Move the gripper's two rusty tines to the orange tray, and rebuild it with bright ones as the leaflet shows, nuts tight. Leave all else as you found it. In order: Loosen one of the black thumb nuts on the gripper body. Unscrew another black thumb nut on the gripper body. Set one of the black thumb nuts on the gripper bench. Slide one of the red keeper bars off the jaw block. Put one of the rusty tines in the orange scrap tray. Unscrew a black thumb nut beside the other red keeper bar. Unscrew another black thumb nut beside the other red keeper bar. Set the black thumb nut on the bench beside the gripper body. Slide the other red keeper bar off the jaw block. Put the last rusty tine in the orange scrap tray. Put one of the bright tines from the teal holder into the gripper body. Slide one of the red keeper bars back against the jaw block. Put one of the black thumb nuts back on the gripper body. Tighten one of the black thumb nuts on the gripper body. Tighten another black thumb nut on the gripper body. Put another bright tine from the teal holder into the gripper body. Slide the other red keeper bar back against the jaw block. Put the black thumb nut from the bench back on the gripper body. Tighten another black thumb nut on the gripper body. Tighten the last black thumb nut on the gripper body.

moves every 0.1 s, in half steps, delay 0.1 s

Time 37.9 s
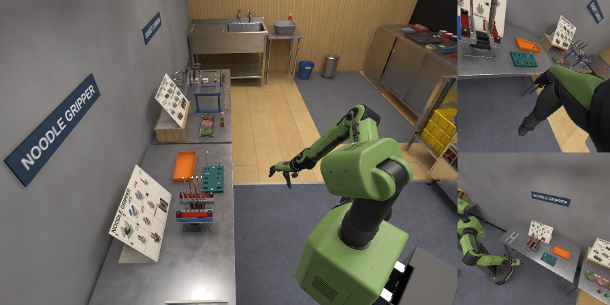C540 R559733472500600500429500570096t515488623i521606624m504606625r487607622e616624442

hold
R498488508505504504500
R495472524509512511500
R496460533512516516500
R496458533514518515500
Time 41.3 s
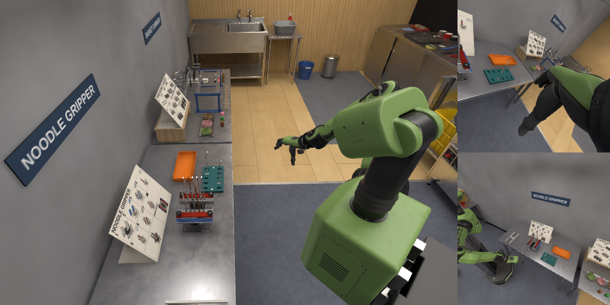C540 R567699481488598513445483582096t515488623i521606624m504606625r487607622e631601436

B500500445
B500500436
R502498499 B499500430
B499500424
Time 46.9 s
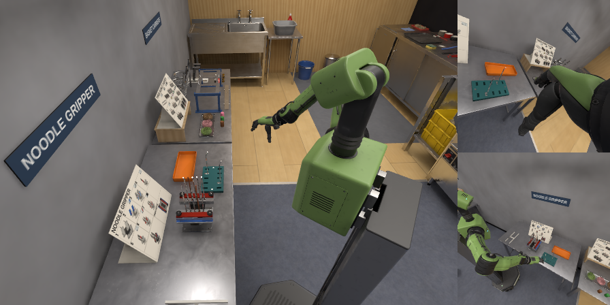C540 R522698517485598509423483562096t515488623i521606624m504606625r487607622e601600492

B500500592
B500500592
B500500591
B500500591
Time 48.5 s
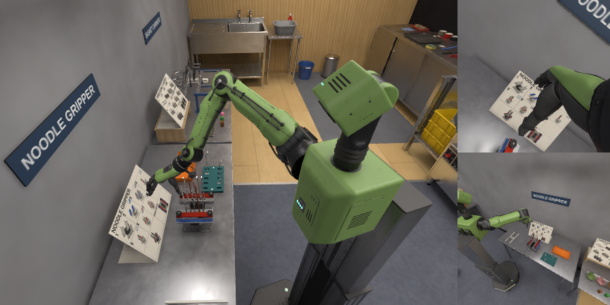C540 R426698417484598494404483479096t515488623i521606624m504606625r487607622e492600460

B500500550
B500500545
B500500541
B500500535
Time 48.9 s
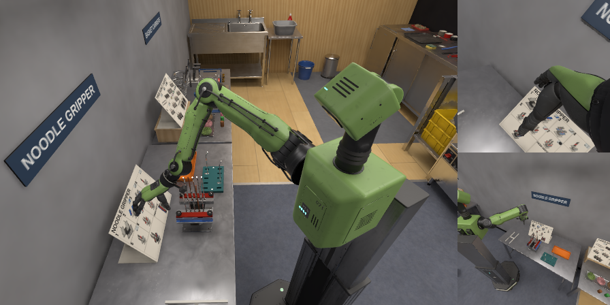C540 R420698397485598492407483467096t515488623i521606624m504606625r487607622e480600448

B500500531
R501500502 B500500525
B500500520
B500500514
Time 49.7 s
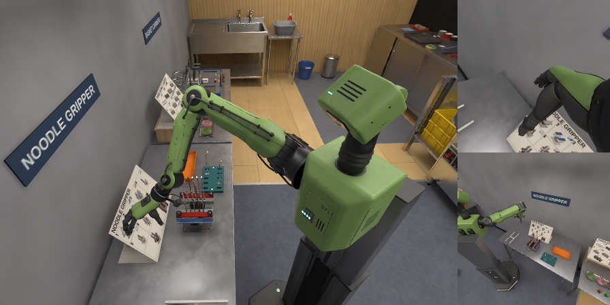C540 R418699382485598490411483458096t515488623i521606624m504606625r487607622e473601439

R513512518490512499500
R524528537479526496500
R535540551471540494500
R535546556469546495500
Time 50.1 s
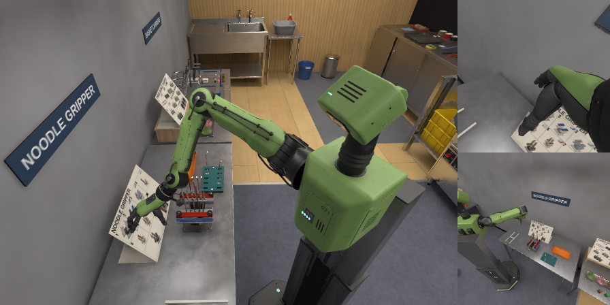C540 R422703388485597481405481475096t515488623i521606624m504606625r487607622e480612451

R537550550469548495500
R532552542469550495500
R528552535472552496500
R523554531474552495500
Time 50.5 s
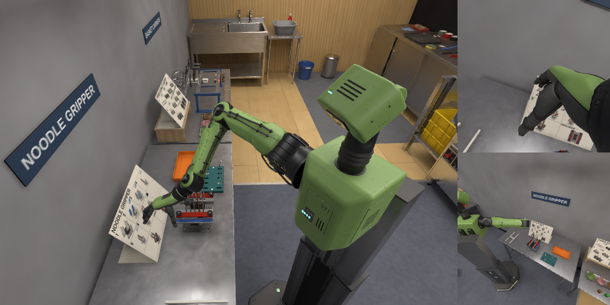C540 R428714397479592466403483515096t515488623i521606624m504606625r487607622e498637463

R522556529478554494500
R518558526482556492500
R515560521485556490500
R513564518487556487500
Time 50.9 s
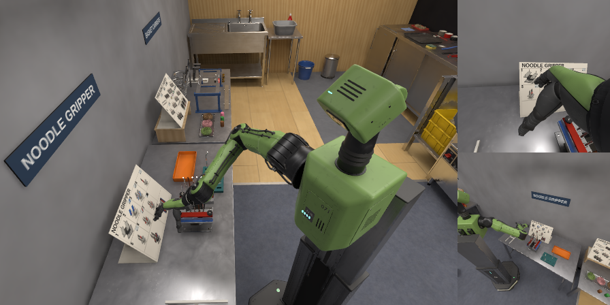C540 R432725403470588464415492553096t515488623i521606624m504606625r487607622e514663460

R511566514490556483500
R513568513493556481500
R513568511497554476500
R515568510502552471500
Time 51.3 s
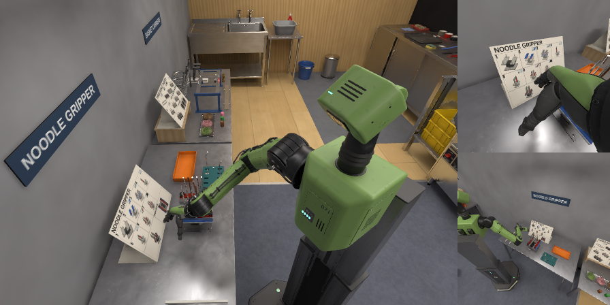C540 R435741406470591472446508584096t515488623i521606624m504606625r487607622e521683446

R517564509505548469500
R520560509507546465500
R520550509508540467500
R518540510510532471500
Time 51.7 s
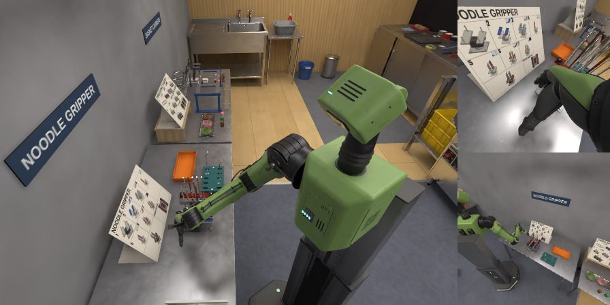C540 R440753408485598484477512596096t515488623i521606624m504606625r487607622e517693430

R514528512508522479500
R511516510505514485500
R506508506503508493500
hold
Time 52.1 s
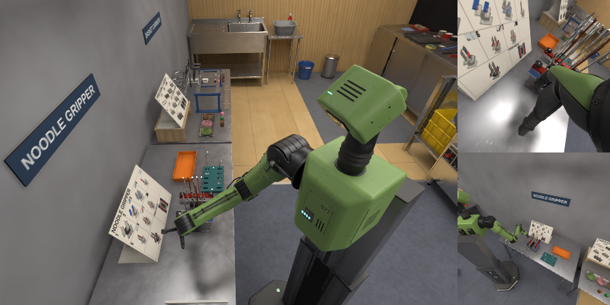C540 R442757409493599488487511598096t515488623i521606624m504606625r487607622e514694424

R501498502502500499500
R500498500
hold
hold
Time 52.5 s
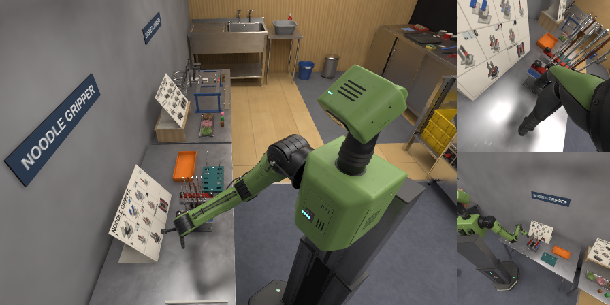C540 R442757410493599488487511599096t515488623i521606624m504606625r487607622e514694424

hold
R461504537505502501500
R424506571511504503500
R408504557505502501500
R418500523
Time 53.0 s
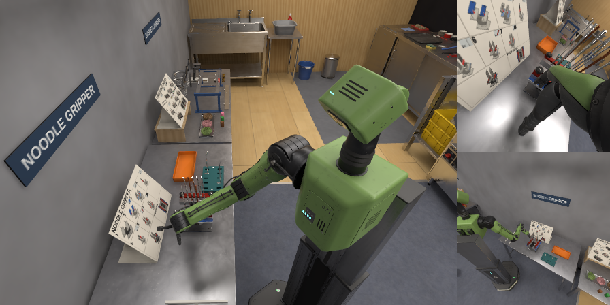C540 R432758419492599493488506599096t515488623i521606624m504606625r487607622e505691422

R436496514498500501500
R463496524501500502500
R518500526505500501500
R568502520508500502500
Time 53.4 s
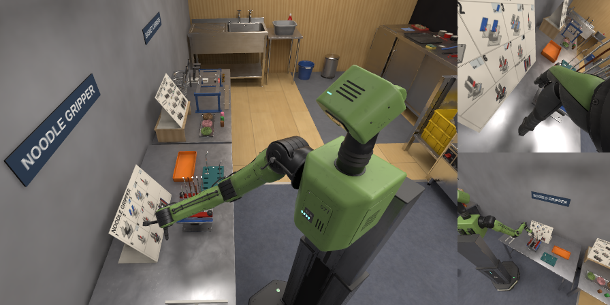C540 R421758422493599492488507599096t515488623i521606624m504606625r487607622e499689420

R597504515508500502500
R603506513506504499500r495508498
R562506496501504497500m495508499r498505499
R502504476495504499500i498506498r499501500
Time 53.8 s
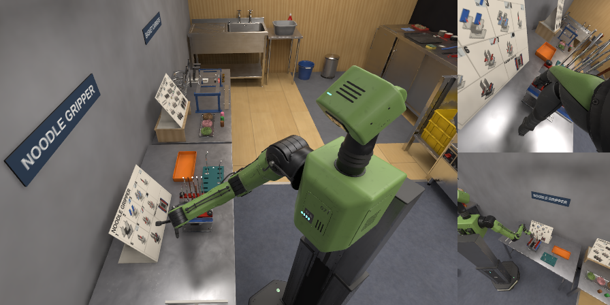C540 R439758424492600497488502599096t515488623i521604625m504606625r487607621e512691429

R433500465492502498500m500501500
R398498477492500498500r500499500
R407496500
R450498522500500500500
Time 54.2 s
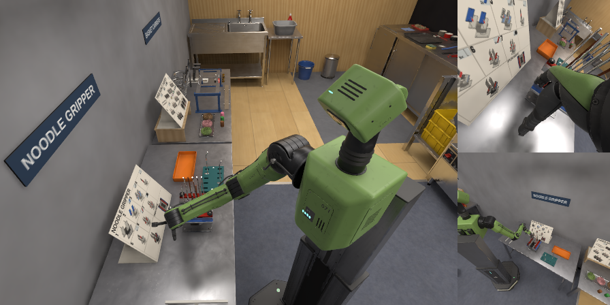C540 R423758420493599492488507599096t515488623i521606624m504607625r487607622e499689419

R517500529505500501500
R570502524508500502500
R599504514508500502500
R602506511r495508498
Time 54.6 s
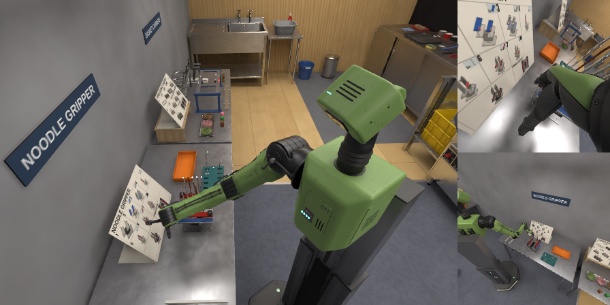C540 R428757423491599495487504599096t515488623i521606624m507604626r491599623e506690426

R562506496501504497500m497507499r498505499
R503504477495504499500m498503499r500501500
R435500469492502498500
R398498477492500498500m499500500
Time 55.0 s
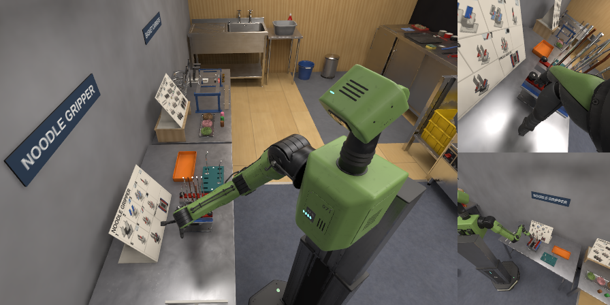C540 R436757422491599495488504599096t515488623i521606624m504607625r487607621e508691425

R406496498
R449498521500500500500
R516500530505500501500
R571502525508500502500
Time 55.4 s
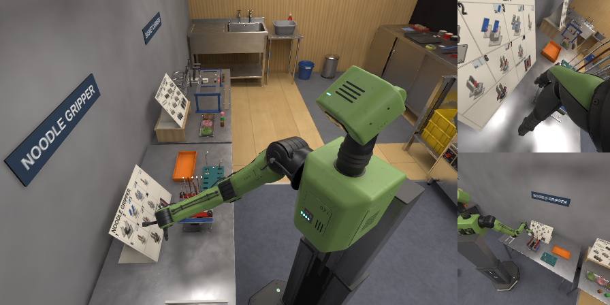C540 R421757422493599492488507599096t515488623i521606624m504607625r488607622e499689420

R600504515508500502500
R602506511
R562506496501504497500m497508499r497505499
R503504477495504499500m498504499r499501500
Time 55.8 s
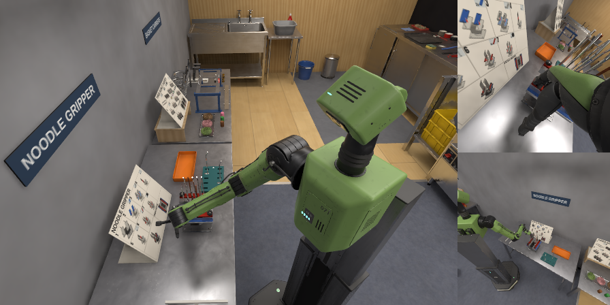C540 R438757424491600497487501599096t515488623i522603625m504605626r488607622e512691430

R434500467492502498500m499501500
R398498477492500498500r501499500
R407496500m500499500
R449498521500500500500
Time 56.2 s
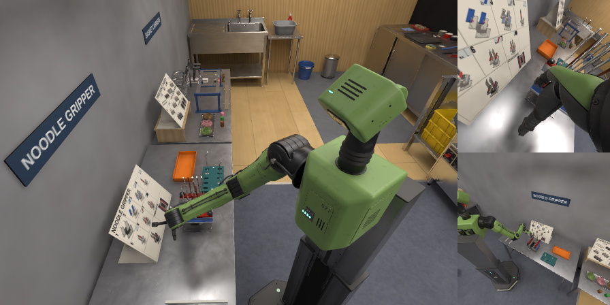C540 R425757420492599492488507599096t515488623i521606624m503607625r487607622e500689420

R516500530505500501500
R570500524508500502500
R597504515508500502500
R599506511r495508498
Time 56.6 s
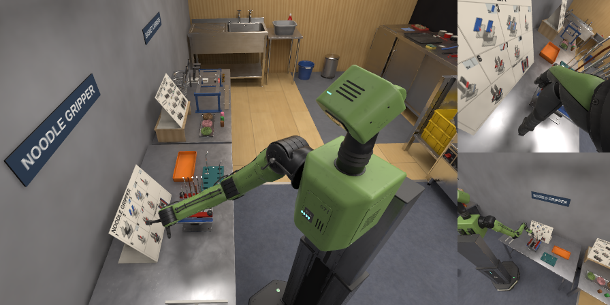C540 R431757423491599495487503599096t515488623i521606624m508599626r489603623e506690426

R561506497501504497500m497508499r498505499
R503502477496504498500m499504499r499501500
R435498469492502498500m500501500
R398498477492500498500r500499500
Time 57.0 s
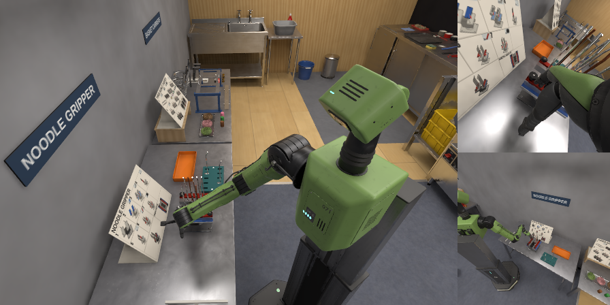C540 R434757421492600494488505599096t515488623i521606624m504607625r487607622e508691425

R408498499
R449498521500500500500
R516500530505500501500
R568500525508500502500
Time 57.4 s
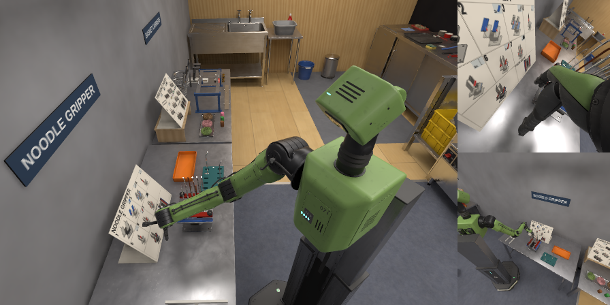C540 R421757422493599493488506599096t515488623i521606624m504607625r487607622e499688420

R599504514508500502500
R602506511r495508498
R562506496m497507499r498505499
R503504477495504499500m498503499r500501500
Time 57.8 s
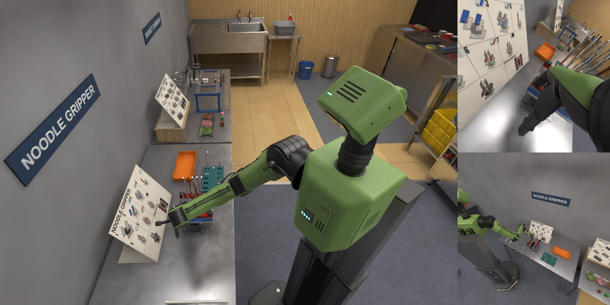C540 R438757424492600498487501599096t515488623i522604625m505605625r488607621e512691430

R434500467492502498500
R398500477492500498500m499500500
R407496500
R449498521500500500500
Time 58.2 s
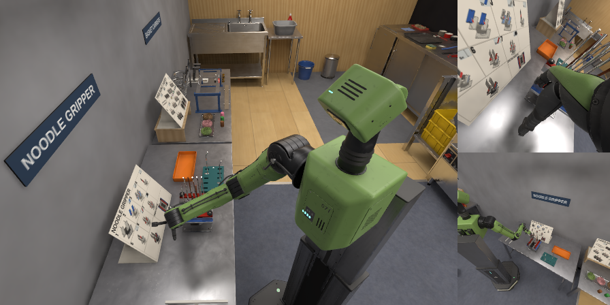C540 R425757420492599492488507599096t515488623i521606624m504607625r488607622e500689420

R516500530505500501500
R572502523508500502500
R605502508
R616504503506502499500r496508498
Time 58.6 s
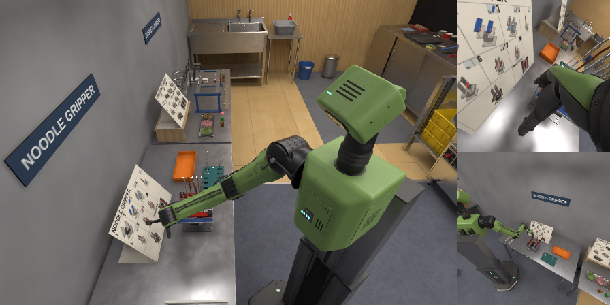C540 R431757423491600496487503599096t515488623i521606624m508600626r489604623e507690426

R581506503m497507499r498504499
R533504501m499502500r499501500
hold
R496504493r500499500
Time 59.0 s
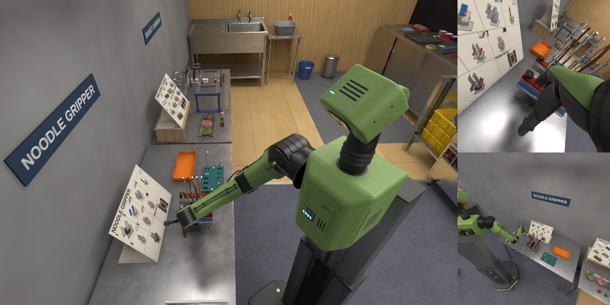C540 R442757424492600497488502599096t515488623i521606624m504607625r487608622e514691431

R490502492
R462498483496502500500
R428496473493502500500
R412496473492500498500
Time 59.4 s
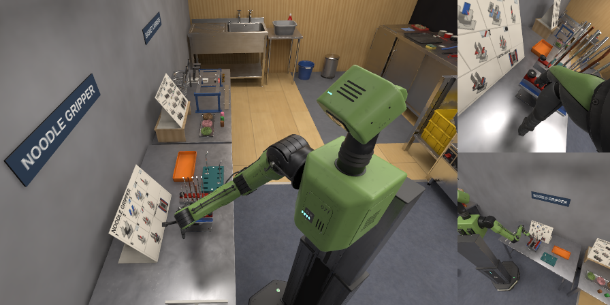C540 R434757421492600494489505599096t515488623i521606624m504607625r487607622e508691425

R417498486495500499500
R438498509
R464498529501500502500
R518500531505500501500
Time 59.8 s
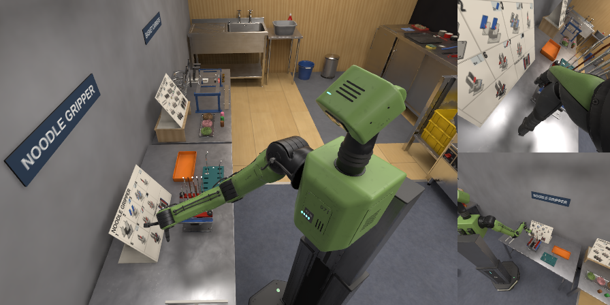C540 R421757421493599492489507599096t515488623i521606624m504607625r487607622e497688418

R566502521508500502500
R596502513508500502500
R599504511507502500500r497507498
R562506496501504497500m497507499r498504499
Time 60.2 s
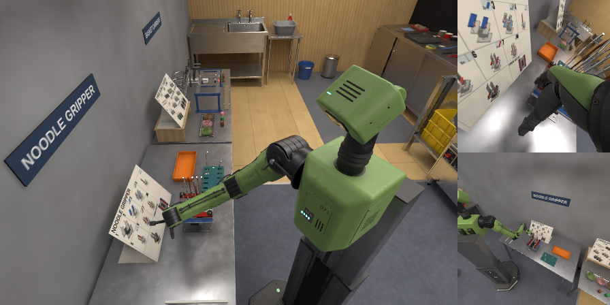C540 R433757423491600496487503599096t515488623i522605625m507600626r488605622e510690428

R502502476495502499500m499503499r499501500
R434498467492500498500
R398498477492500498500
R407498500
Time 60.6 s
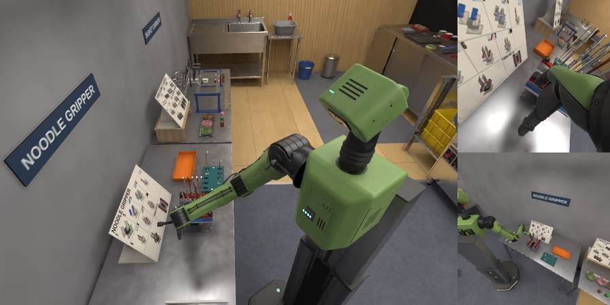C540 R427757420493599492489507599096t515488623i521606624m504607625r487607622e503690421

R449498521500500500500
R517500529505500501500
R570500524508500502500
R597502515508500502500
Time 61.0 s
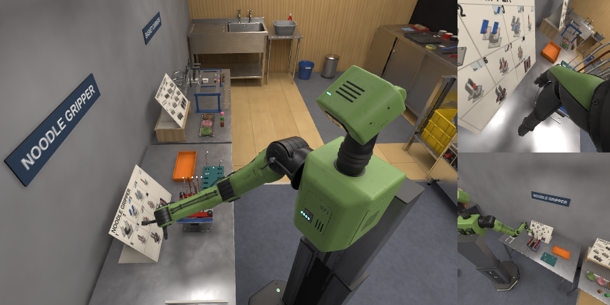C540 R426757423492600494488505599096t515488623i521606624m504607625r491601623e502689422

R599506511507502500500r497507498
R560506495502504499500m497507499r499503499
R502504476495502499500m499503500
R434500467492502498500
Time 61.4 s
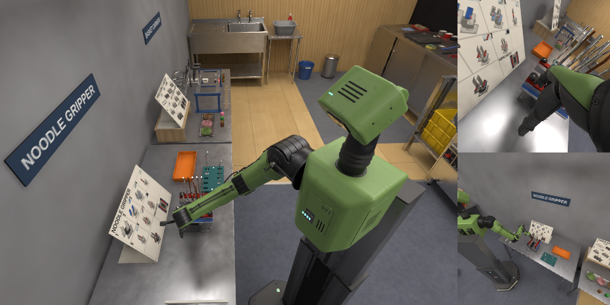C540 R438757422492600495488504599096t515488623i521606624m504607625r487607621e511691428

R398498477492500498500m500499500
R407496500m500499500
R450498522500500500500
R516500530505500501500
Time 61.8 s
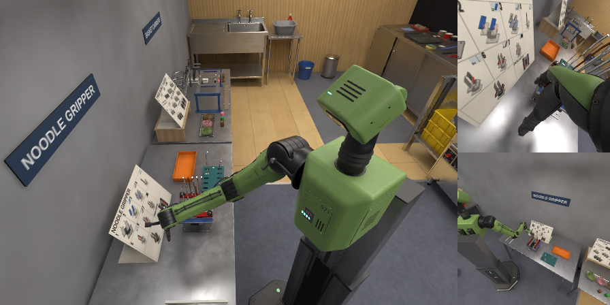C540 R421757420493599492489507599096t515488623i521606624m504606625r487607621e498688418

R570500524508500502500
R599504514508500502500
R599506511
R559506493m497507499
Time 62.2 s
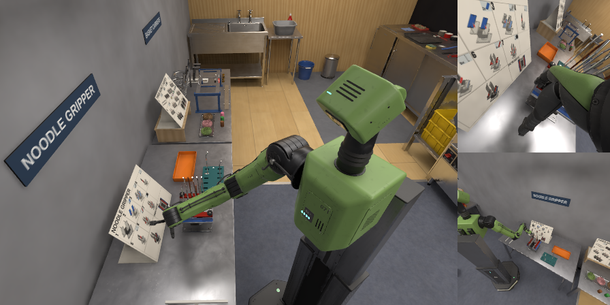C540 R436757423492600497487502599096t515488623i522602625m505604626r488607622e510690428

R499502475495502499500m498503500
R434500467492502498500m499501500
R398500477492500498500
R407496500
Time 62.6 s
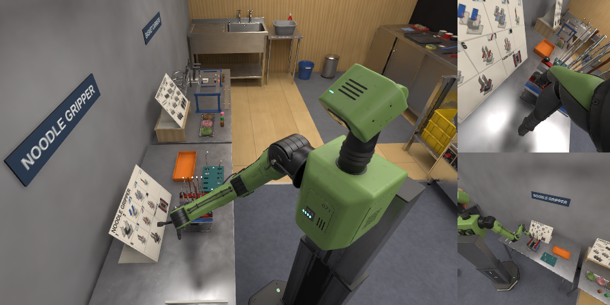C540 R430757420492599493489506599096t515488623i521606624m504607625r487607622e503690421

R450498522500500500500
R516500530505500501500
R569502522508500502500
R596502508
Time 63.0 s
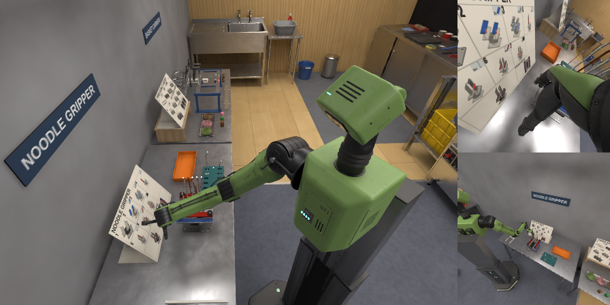C540 R424757422492599493488506599096t515488623i521606624m504607625r490604622e502689422

R600504504506502499500r497507499
R576506503m497506499r498503499
R542506501500502500500r499500500
R515504498
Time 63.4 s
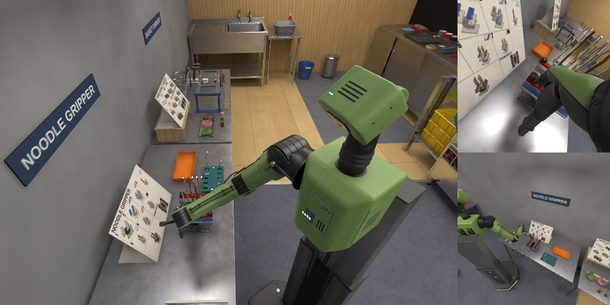C540 R440757424492600497488502599096t515488623i521606624m504607625r487607622e513691430

hold
R499500494m500499500r501500500
hold
hold
